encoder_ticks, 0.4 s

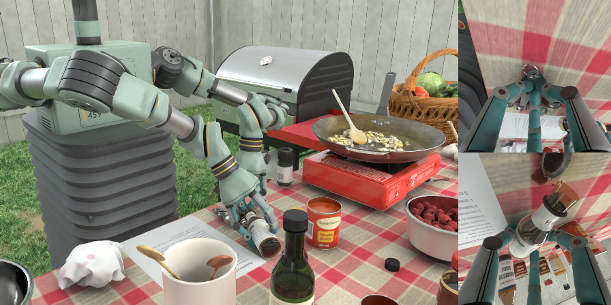R joints 101 -5 -124 95 70 -56 81, 537 140 50, 50 28 -82, 41 76 51, 46, tips 0 -42 155, 21 13 146, -23 13 147. L joints 45 53 -52 129 -148 115 66, 386 222 22, 7 -18 -98, 76 64 -7, 7, tips 0 12 147, 10 -6 146, -10 -6 147. Torso joints 286. Camera 1067 -430 517, -71 62 -35, 66 75 -1
3194,1988,638,3124,2843,1412,2968,46,0,-42,155,21,13,146,-23,13,147,2558,2652,1458,3511,366,3355,2804,7,0,12,147,10,-6,146,-10,-6,147,286

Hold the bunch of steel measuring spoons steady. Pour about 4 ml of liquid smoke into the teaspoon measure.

3198,1992,642,3124,2862,1425,2952,31,0,-25,153,22,4,145,-23,3,145,2556,2651,1458,3509,365,3353,2804,8,0,12,147,10,-6,147,-11,-6,147,286
